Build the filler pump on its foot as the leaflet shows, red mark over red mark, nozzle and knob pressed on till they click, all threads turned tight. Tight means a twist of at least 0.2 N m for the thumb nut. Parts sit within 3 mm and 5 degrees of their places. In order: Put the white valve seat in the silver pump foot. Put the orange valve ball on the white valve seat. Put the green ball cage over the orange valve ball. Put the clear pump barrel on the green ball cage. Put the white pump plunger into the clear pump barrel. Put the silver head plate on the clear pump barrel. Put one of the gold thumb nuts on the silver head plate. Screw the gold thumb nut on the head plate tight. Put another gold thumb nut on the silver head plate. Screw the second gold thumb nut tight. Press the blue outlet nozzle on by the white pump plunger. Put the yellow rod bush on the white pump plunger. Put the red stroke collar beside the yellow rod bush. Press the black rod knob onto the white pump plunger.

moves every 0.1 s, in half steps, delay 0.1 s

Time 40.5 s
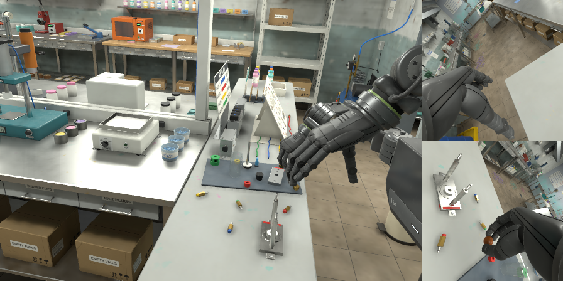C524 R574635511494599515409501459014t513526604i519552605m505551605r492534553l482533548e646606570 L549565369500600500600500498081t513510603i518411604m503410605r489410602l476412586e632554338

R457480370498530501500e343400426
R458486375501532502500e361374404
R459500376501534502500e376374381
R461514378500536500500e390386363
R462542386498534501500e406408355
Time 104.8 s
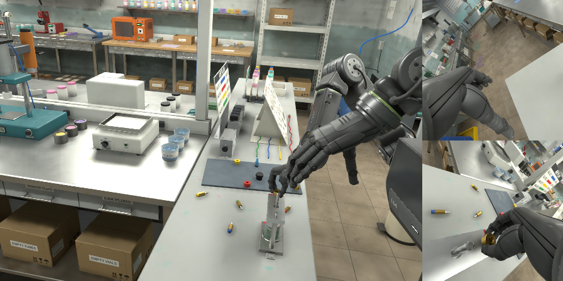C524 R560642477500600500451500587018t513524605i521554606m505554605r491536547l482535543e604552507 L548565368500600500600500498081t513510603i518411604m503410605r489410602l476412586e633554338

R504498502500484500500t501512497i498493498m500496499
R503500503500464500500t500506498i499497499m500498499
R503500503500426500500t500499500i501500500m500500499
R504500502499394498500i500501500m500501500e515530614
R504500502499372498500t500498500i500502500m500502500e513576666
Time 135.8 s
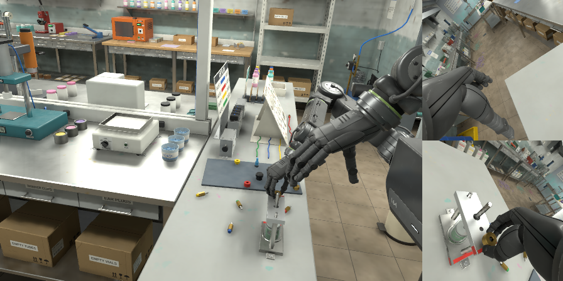C524 R560644478501600500406501465019t512525604i520556605m506556605r492534552l483533547e613584554 L549565369500600500600500498081t513510603i518411604m503410605r489410602l476412586e633554338

R502498499500598500500t503513496i499493498m500493497r500500498l500500498e453422410
R502498499500596500500m500493498r500500498l500500498e462404392
R502498499503594500500e472398379
R502498499503590500500e482406373
R502498499503586500500t505513496m499494498r500501499l500501499e491418371
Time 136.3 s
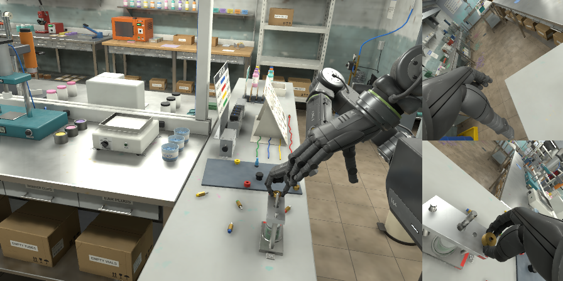C524 R560644477500600499407501537018t510525604i520555605m506555605r492533549l482533544e604568535 L549565369500600500600500498081t513510603i518411604m503410605r489410602l476412586e633554338

R501496502500584500500e501428373
R501496502500580500500t507513497r500501499e506442380
R501496502500564500500
R500498500500538500500
R500498500t508514496m500496498r500501499l500501499
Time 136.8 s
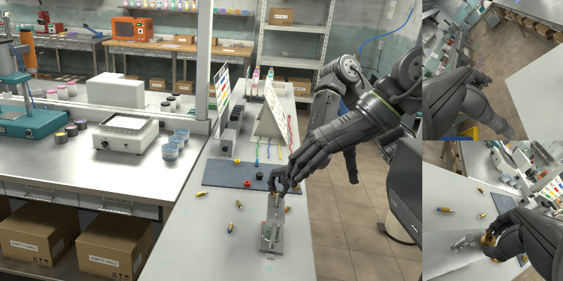C524 R560643477500600500445500584017t509525604i520555605m505553605r492534548l482534544e603553509 L549565368500600500600500498081t513510603i518411604m503410605r489410602l476412586e633554338

hold
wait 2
Rt505507498i499497499m500498499
R500496500t500499500i500499500m500499500
Ri500501500m500501500
R500494500t500499500i500502500m500502500
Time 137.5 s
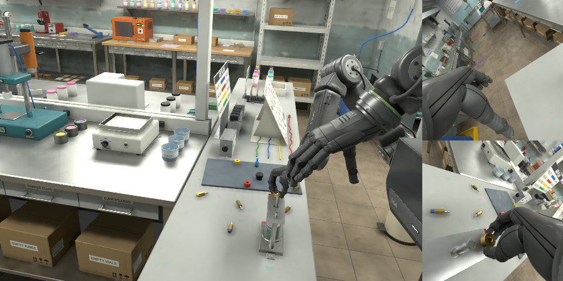C524 R560643477500600500451500587019t509523604i520555605m505554605r492535547l482535543e603553507 L549565368500600500600500498081t513510603i518411604m503410605r489410602l476412586e633554338

R503492500t501499500i500503500m500503500
R503488503t501498500i500503500m500503500
R503476513500492500500t502494500i500505500m500506500r500500502l500499503e518486513
R503464526500480500500t503494500r500499503
R504462546500458500500t503496500r500498504l500498505
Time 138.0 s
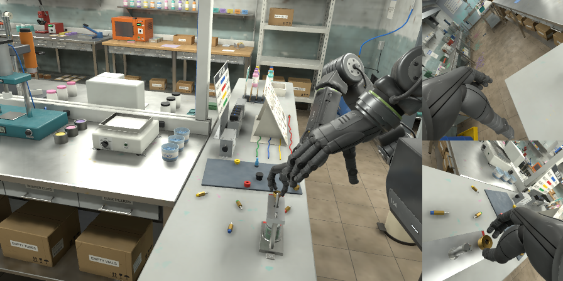C524 R560640478500600500449500586028t510519604i520560605m505559605r492535548l482535544e604552509 L548565368500600500600500498081t513510603i518411604m503410605r489410602l476412586e633554338

R509470565500434500500r500499505
R514484581500418500500m501501500l500500502e565542666
R519496590500408500500l500500501e572598707
R523508595500406500500r500500502l500500501e584654720
R527516597500406500500l501499502e608694701
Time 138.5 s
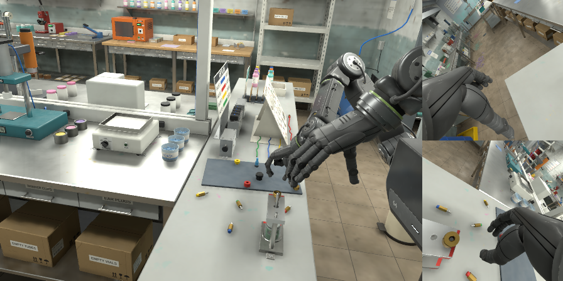C524 R561635491501600500415501553033t512516604i520562605m505562605r492534553l482533548e617556537 L549565368500600500600500498081t513510603i518411604m503410605r489410602l476412586e633554338

R534522596500406500500e628720662
R542526594500408503500e642722612
R550532594501408502500
R556538591501406502500
R559542586501406502500e613618504
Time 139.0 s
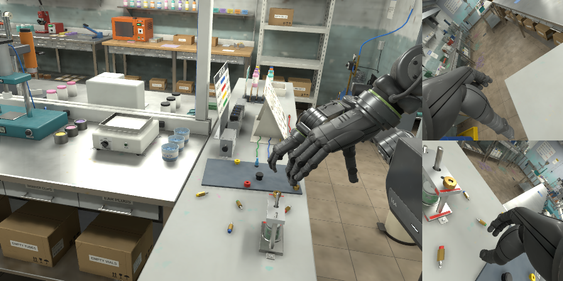C524 R569640512501600500401501484034t512516604i520562605m506562605r492534555l482532550e645601570 L549565369500600500600500498081t513510603i518411604m503410605r489410602l476412586e633554338

R563546578500404500500e590576494
R566550573500404500500e571540492
R568554566500406500500e552510494
R564558557500410500500e532490498
R556558544500420500500e511474501
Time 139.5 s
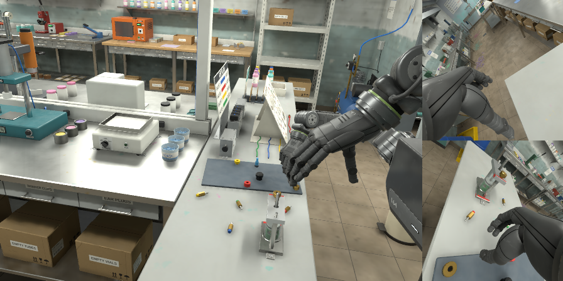C524 R584652531500600500442499419034t512516604i520562605m506562605r492534555l482532550e665619570 L549565369500600500600500498081t513510603i518411604m503410605r489410602l476412586e632554338

R542558530502442499500e503472503
R531554519502466499500
R518538509
hold
hold
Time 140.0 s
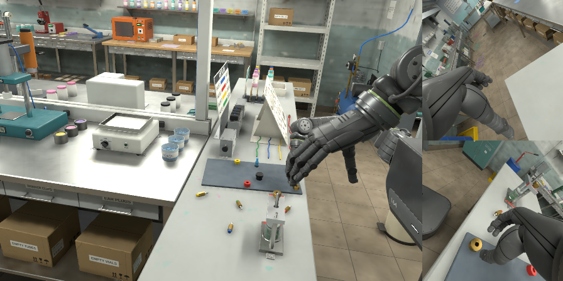C524 R591664537500600500472500404034t512516604i520562605m506562605r492534555l482532550e668615570 L548565369500600500600500498081t513510603i518411604m503410605r489410602l476412586e632554338

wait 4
R500498497
hold
hold
hold
R507512499
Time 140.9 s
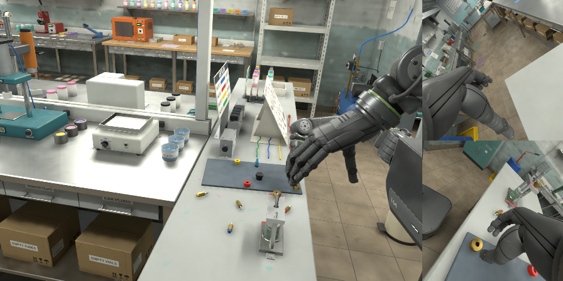C524 R591664537500600500472500404034t512516604i520562605m506562605r492534555l482532550e668615570 L549565369500600500600500498081t513510603i518411604m503410605r489410602l476412586e632554338

R513526500500498500500
R513534500
R510534500
R504530499
R503526500
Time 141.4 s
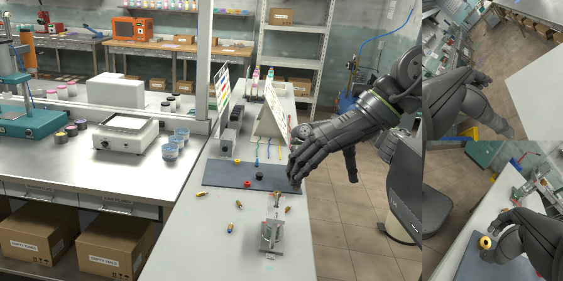C524 R593670537500600500473500404034t512516604i520562605m506562605r492534555l482532550e669615570 L549565369500600500600500498081t513510603i518411604m503410605r489410602l476412586e632554338

R502516499
hold
hold
Rt501503500i500498500m500498500
Rt501508500i500493500m500492500
Rt501502500i500499500m499500500
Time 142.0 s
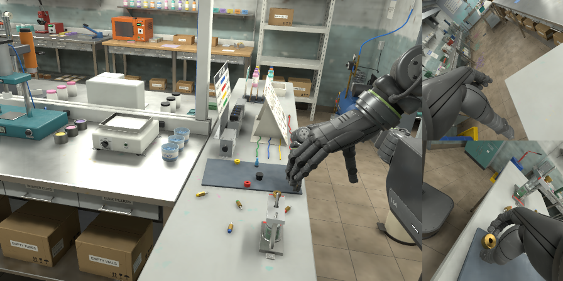C524 R593673537500600500473500404033t512517604i520562605m506562605r492534555l482532550e668615570 L549565369500600500600500498081t513510603i518411604m503410605r489410602l476412586e632554338

Rt500504500i500499500m500499500r500500499l500501499
Rt500502500i500497500m500497500r500500501l500501500
Rt500504500m500496500
Rt500504500m500496500l500500501
Rt500501500i500501500m499500500
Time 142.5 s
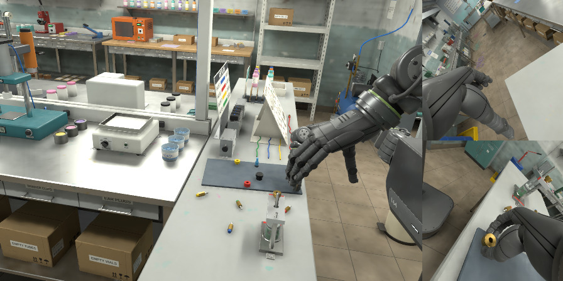C524 R593673537500600500473500404022t513522604i520556605m505556605r492534555l482533549e668615570 L549565369500600500600500498081t513510603i518411604m503410605r489410602l476412586e632554338

Rt500504499i500499500m500499500r500500498l500500499
Rl500500498
Rt500504499i500497499m500497499r500500497
Rl500500498
Rr500500498l500500498
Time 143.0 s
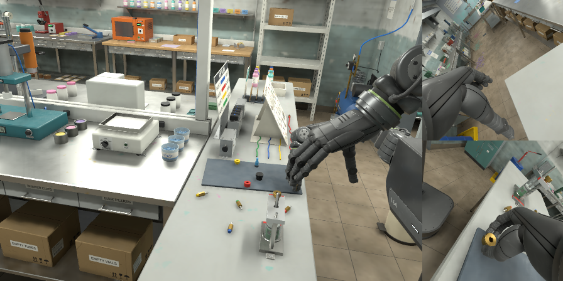C524 R593673537500600500473500404020t513524604i520556605m505556605r492534554l482533548e668615570 L549565369500600500600500498081t513510603i518411604m503410605r489410602l476412586e632554338

hold
Rt500504499r499501499
hold
R502496499
R497476490
R492454478500496500500
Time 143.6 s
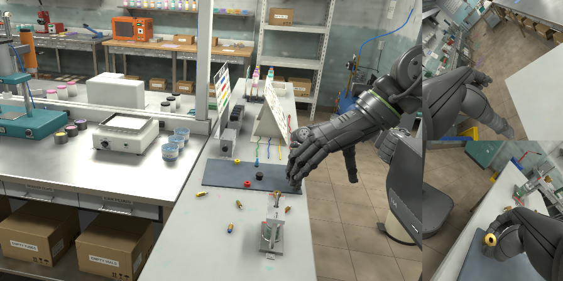C524 R593672537500600500473500404020t513523604i520555605m505556605r491534552l482533546e668615570 L549565369500600500600500498081t513510603i518411604m503410605r489410602l476412586e632554338

R482432455500486500500
R473422434500474500500
R466420417500468500500
R462424408500468500500
R459428402500468500500
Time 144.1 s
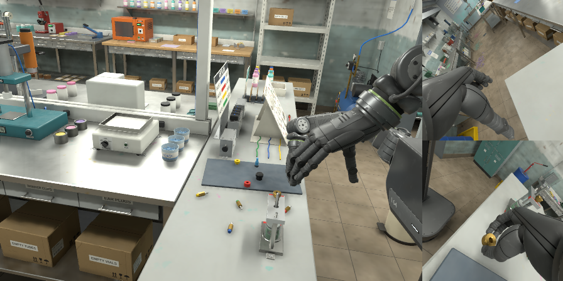C524 R587657525500600500488500401020t513523604i520555605m505556605r491534552l482533546e659612571 L549565369500600500600500498081t513510603i518411604m503410605r489410602l476412586e632554338

R460432399498468501500
R458436397498468501500e384446478
R456438397498470501500
R456440397500470500500
R456444394500470500500
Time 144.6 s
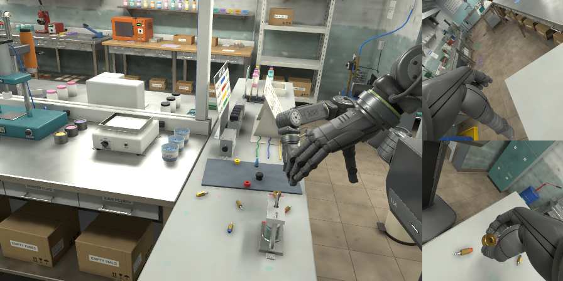C524 R577643502500600501512501401020t513523604i520555605m505556605r491534552l482533546e635601568 L549565369500600500600500498081t513510603i518411604m503410605r489410602l476412586e633554338

R457446393498470501500
R456448391498470501500e393454427
R455450393498468501500e397454416
R453452391498468501500e402458407
R453456391498466501500
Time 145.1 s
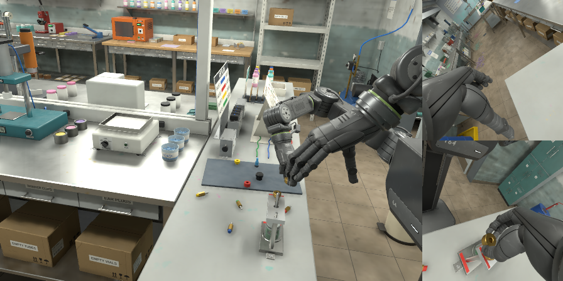C524 R567631479500600501535501406020t513523604i520555605m505556605r491534552l482533546e610590554 L549565369500600500600500498081t513510603i518411604m503410605r489410602l476412586e633554338

R455460390498464501500
R453468391498462501500e418478376
R457482396498462501500e436456367
R470520424498472501500e458466397
R483556457e475496443
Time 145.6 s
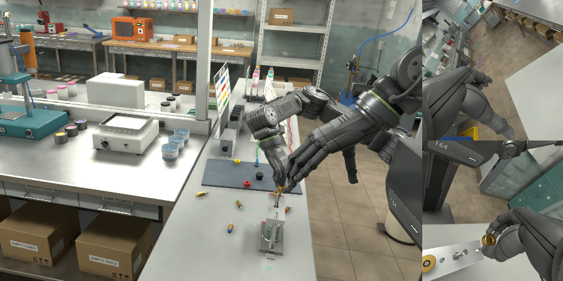C524 R557625457501600500558500419020t513523604i520555605m505556605r491534552l482533546e591583528 L548565368500600500600500498081t513510603i518411604m503410605r489410602l476412586e633554338

R494572487e483522483
R498566501
R501542504
hold
hold
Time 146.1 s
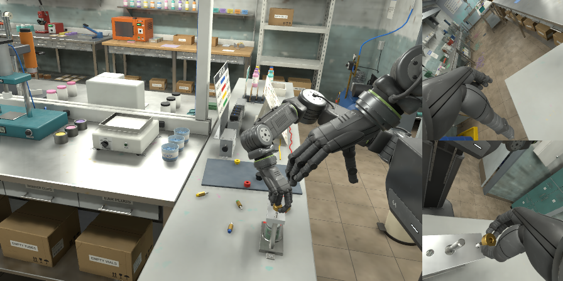C524 R555637451500600500563500422020t513523604i520555605m505556605r491534552l482533546e587585521 L548565369500600500600500498081t513510603i518411604m503410605r489410602l476412586e633554338

hold
R503498503
hold
hold
R503498503
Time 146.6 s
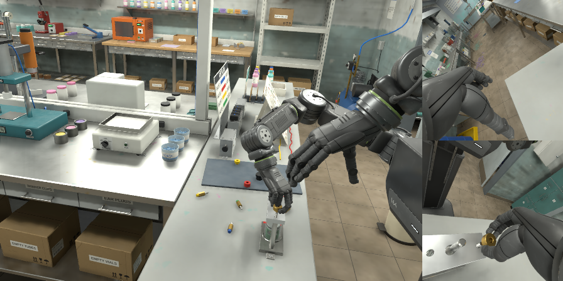C524 R555638451500600500563500422020t513523604i520555605m505556605r491534552l482533546e587585522 L549565368500600500600500498081t513510603i518411604m503410605r489410602l476412586e633554338

R504498505
hold
hold
hold
R503504503
R501510504
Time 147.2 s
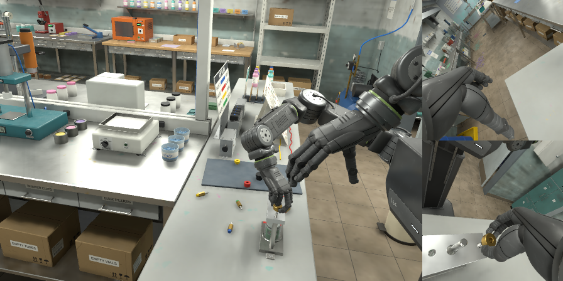C524 R555638452500600500563500422020t513523604i520555605m505556605r491534552l482533546e587585522 L549565368500600500600500498081t513510603i518411604m503410605r489410602l476412586e633554338

R501516504
R503516503
R504516502
R506512501
R504508502
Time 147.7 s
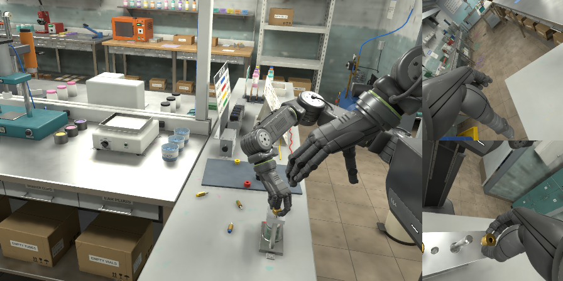C524 R555641452500600500563500422020t513523604i520555605m505556605r491534552l482533546e587587523 L548565368500600500600500498081t513510603i518411604m503410605r489410602l476412586e633554338

hold
hold
hold
R504500502500518500500t501508499i499497500m500495499r500500499e508490509
R504500502500542500500t501511497i499495499m500494498r500500498l500501498
R503498503500580500500t502512497l501501498e530488553
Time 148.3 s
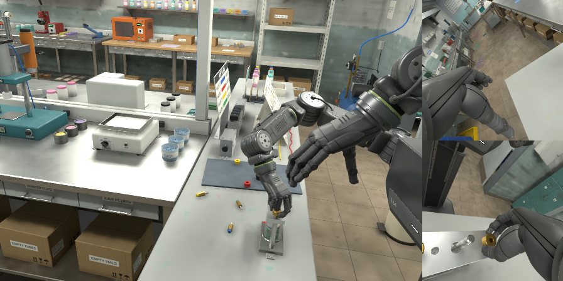C524 R555642452500600500561500421019t512523604i520555605m505555605r491534552l482533546e587587523 L548565368500600500600500498081t513510603i518411604m503410605r489410602l476412586e633554338

R503500503500608500500i499495499m500494498r500500498
R503498503500628500500r500501498l500501498
R503498500498630501500m500493498
R503498500498612501500i499494498r500501498
R503498500498590501500
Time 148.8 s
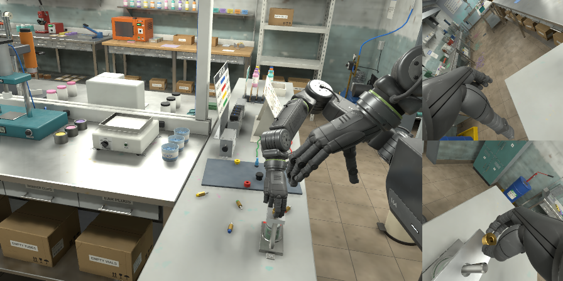C524 R555642452500600501487501401018t513525604i520555605m505556605r491535548l482535544e596577533 L549565368500600500600500498081t513510603i518411604m503410605r489410602l476412586e633554338

R503498500498574501500
R501498502498568501500e546388394
R503498503500564500500e535420410
R503498503500562500500e522454438
R503500503500560500500e506486472
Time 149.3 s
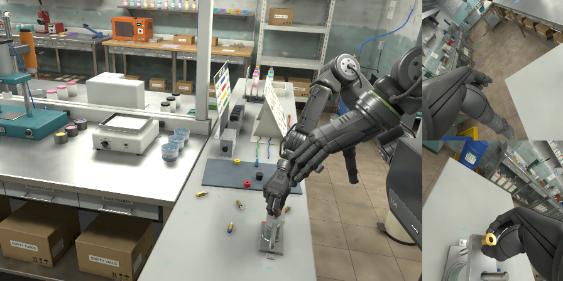C524 R555642452500600500436500423018t513524604i520555605m505555605r492535547l482535543e606553517 L549565368500600500600500498081t513510603i518411604m503410605r489410602l476412586e633554338

R503498503498558501500e492508499
R501498502500568503500e476526512
R501498502501594502500e457542507
R501498502500618500500e448544480
R500498503498630501500
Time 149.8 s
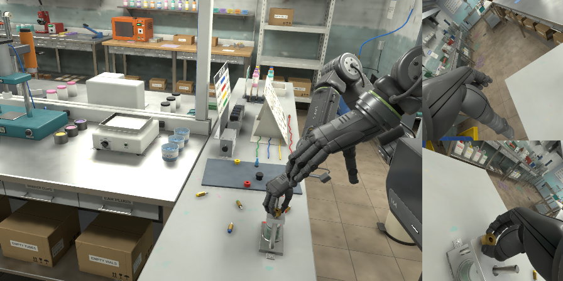C524 R555642452500600501405500469018t513525604i520555605m505555605r492535547l482535543e604554515 L549565368500600500600500498081t513510603i518411604m503410605r489410602l476412586e633554338

R501498502498634501500e461518413
R503498503501636502500e473510396
R503500503503636500500e490500379
R503498503501636502500t500513496i499496499r500501499e499500378
R503496503501618502500e506500393
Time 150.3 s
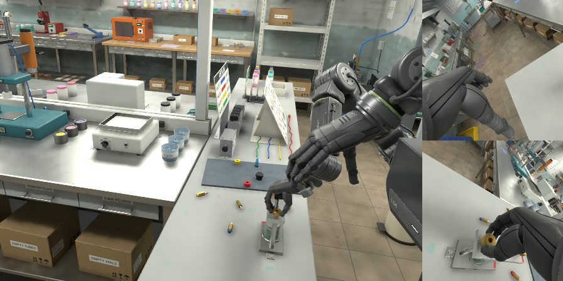C524 R555642452500600500423500564018t514523604i520554605m505554605r492535547l482535543e597558497 L548565368500600500600500498081t513510603i518411604m503410605r489410602l476412586e633554338

R503498503500576500500
R503498503
hold
hold
hold
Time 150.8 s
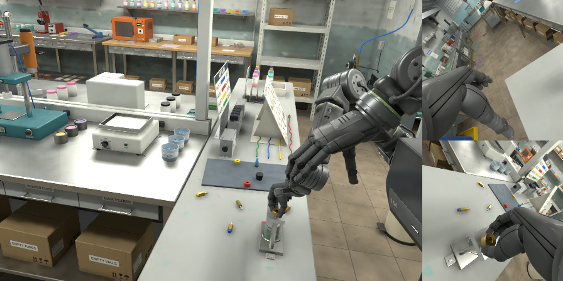C524 R555642452500600500468500595018t513524604i520554605m505554605r492536547l482535543e598558483 L548565368500600500600500498081t513510603i518411604m503410605r489410602l476412586e633554338

R503500503500482500500t500508498i500497499m500497498
R503500503500462500500t500501500i500499500m500499500e499498527
R504500505498426501500t500499500i500501500m500501500
R501500504498394501500t500498500i500502500m500502500
R503500503500372500500t499498500i500503500m500503500e503496606
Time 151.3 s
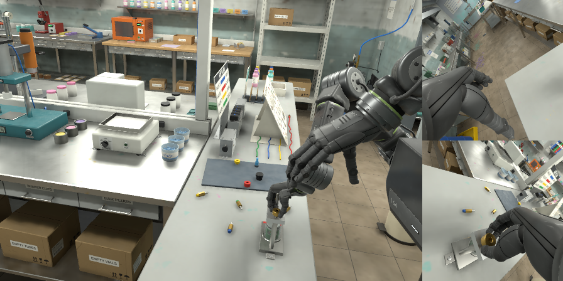C524 R555642452500600500450500586020t514522605i520555605m505554605r492536547l482535543e598557487 L549565368500600500600500498081t513510603i518411604m503410605r489410602l476412586e633554338

R504500502500364500500t499498500i500503500m500503500e491524638
R504498502500362500500
R501498502498362501500m500503500r500499502l500499502
R503498500498362501500i500501500r500499503l501498503
R506500501498362501500r500497504l501498505e511562619
